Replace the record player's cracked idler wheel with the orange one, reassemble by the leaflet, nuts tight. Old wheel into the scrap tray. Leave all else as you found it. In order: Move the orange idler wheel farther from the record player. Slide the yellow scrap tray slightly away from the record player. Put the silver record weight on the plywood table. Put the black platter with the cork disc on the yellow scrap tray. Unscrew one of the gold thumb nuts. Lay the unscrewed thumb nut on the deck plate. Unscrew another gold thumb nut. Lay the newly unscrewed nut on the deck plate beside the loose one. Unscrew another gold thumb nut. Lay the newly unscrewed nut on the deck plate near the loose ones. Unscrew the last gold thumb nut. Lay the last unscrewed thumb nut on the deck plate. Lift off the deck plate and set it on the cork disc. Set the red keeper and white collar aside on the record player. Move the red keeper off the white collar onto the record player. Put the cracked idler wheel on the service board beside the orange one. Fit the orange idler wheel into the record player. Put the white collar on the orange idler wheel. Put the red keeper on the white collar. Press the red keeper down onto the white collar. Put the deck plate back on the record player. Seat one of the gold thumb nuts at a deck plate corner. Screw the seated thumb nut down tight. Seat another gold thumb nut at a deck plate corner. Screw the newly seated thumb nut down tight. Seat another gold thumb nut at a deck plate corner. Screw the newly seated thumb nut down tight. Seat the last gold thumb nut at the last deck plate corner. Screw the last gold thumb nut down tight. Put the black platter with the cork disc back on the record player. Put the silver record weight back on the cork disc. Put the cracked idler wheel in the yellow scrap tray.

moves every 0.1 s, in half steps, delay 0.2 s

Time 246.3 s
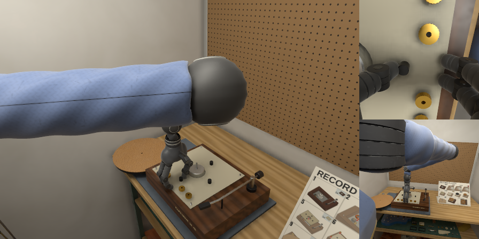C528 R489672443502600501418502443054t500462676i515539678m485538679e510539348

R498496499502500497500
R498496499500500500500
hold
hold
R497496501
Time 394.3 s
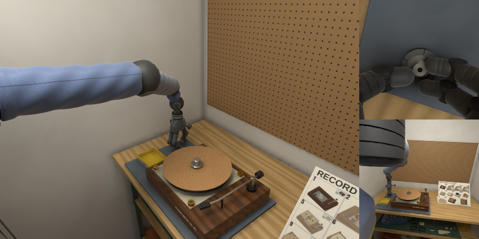C528 R491693537500600500440500420008t500482659i515516660m485509660e465561441

Ri500495498
R497496501t500505498m500498499
R496486499t500505498i500494497
R496470499t500506497i500493497m500498499
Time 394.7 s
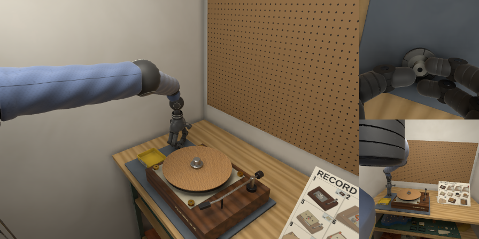C528 R491693537500600500440500420005t500484658i515516661m485508659e466561441

R497452498i500492496m500498499
R493442493500498500500
R486450488500490500500
R478468483499480502500
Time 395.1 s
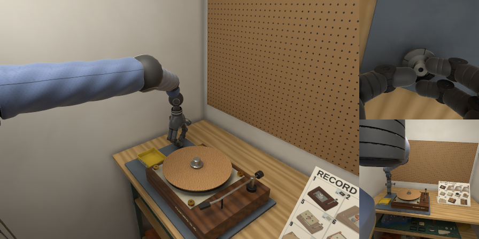C528 R490686537501600501440501420004t500485658i515517661m485506658e468557439

R471484478499470502500e516468487
R466494475500464500500
R464498468500464500500
R464498468500464500500
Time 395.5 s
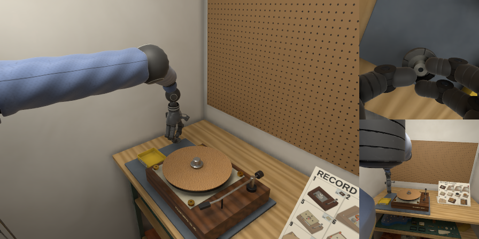C528 R486680534500600501455501411003t500485658i515517661m485506658e473549435

R463498470499462502500
R463498470499462502500
R461500469500462500500
R461500469500462500500
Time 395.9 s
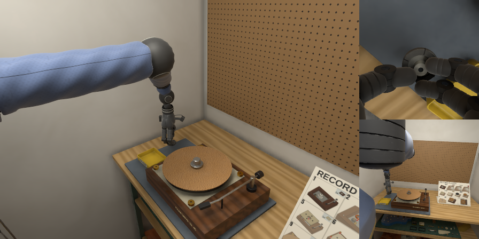C528 R479679527500600501481501402003t500485658i515517661m485506658e478543430

R463500470499464502500
R463500470499464502500
R463500470500462500500
R463498470500462500500
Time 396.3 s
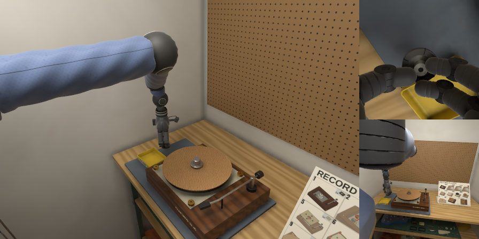C528 R471679520500600501509501400003t500485658i515517661m485506658e481539427

R461498469500464500500
R461500469499464502500t500505498i500490495
R463500470499462502500
R464502471500464500500
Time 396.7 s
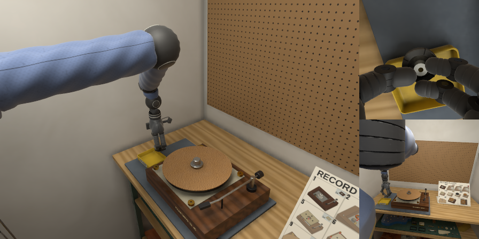C528 R463679514500600501536501407003t500485659i515517661m485506658e483535424

R469508474498468499500e498486503
R474518478497472501500e496496507
R482534488499484502500
R490548493e502546501
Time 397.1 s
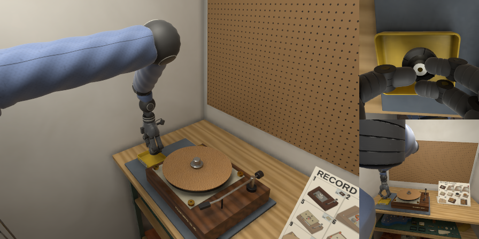C528 R456680508500600500559500419003t500485659i515516661m485506658e483531423

R496540499e504550498
R497530498501500498500e505542496
R497522498e502528497
R497520498
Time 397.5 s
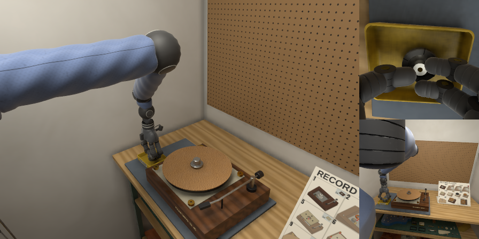C528 R455689507499600500562500422003t500485659i515516661m485506658e483538424

R499510502
hold
R497502501
hold
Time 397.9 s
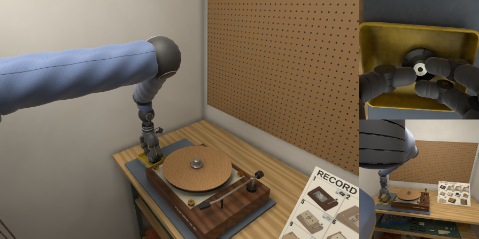C528 R455692507500600500563500422003t500485659i515516661m485506658e483542424

Rt500504498i500493496
Rt500501499i500498499
Rt500499500i500501500m500501500
Rt500497500i500502500m500502500
Rt500496500i500504500m500504500
Rt500495500i500505500m500505500
Rm500510502
Ri500500499m500509502
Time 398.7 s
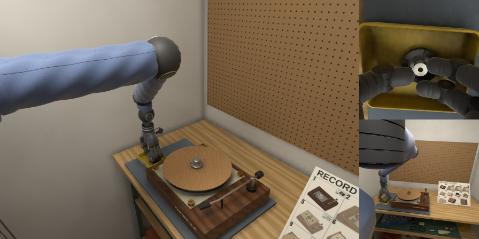C528 R455692507500600501563500422009t500482659i515519661m485508658e483542424

Rm500507502
Ri500498499m500504501
hold
R498498499
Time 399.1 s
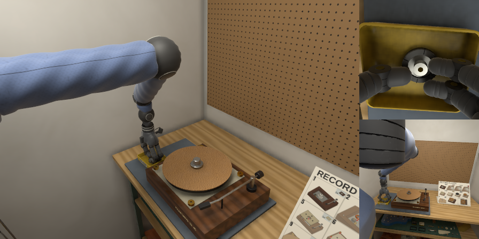C528 R455692507500600501563500422017t500479659i515520660m485517660e483542424

R498496499
R497488501
R497478501
R497456501
R496436499
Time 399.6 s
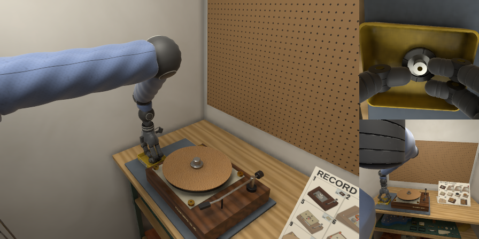C528 R455691507500600501563501422018t500479659i515519660m485519660e483541423

R496422499
R497418501
R493418496
R485420490
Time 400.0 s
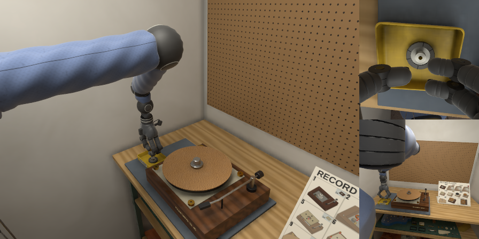C528 R455678507500600501563501422018t500479659i515519660m485519660e485533421

R471418483e503444485
R459418475e501440484
R456420472
R459428472
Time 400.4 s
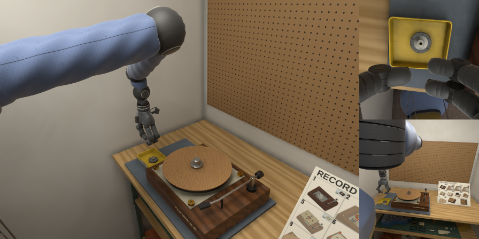C528 R452661505500600501563501422018t500479659i515519660m485519660e487521416

R466444479
R474464485
R486482493
hold
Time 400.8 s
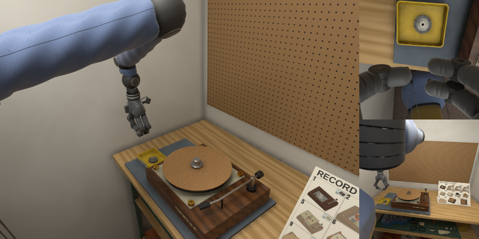C528 R444645499500600501563501422018t500479659i515519660m485519660e487511412

hold
R497500501
hold
hold
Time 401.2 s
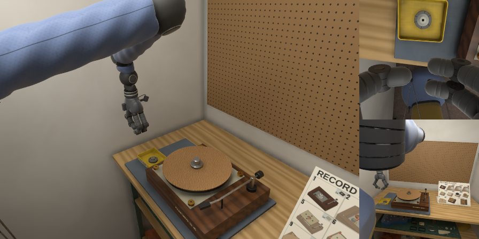C528 R443643498500600501563501422018t500479659i515519660m485519660e487509412

hold
hold
hold
hold
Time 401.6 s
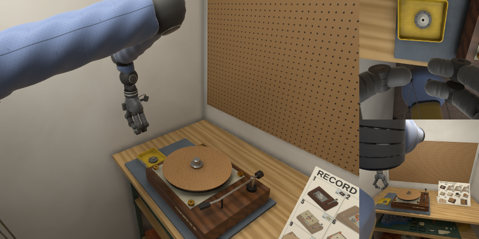C528 R443643498500600501563501422018t500479659i515519660m485519660e487509412

hold
hold
hold
hold
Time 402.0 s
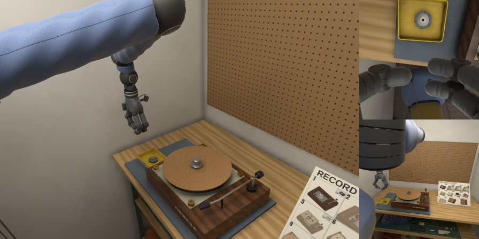C528 R443643498500600501563501422018t500479659i515519660m485519660e487509412

done
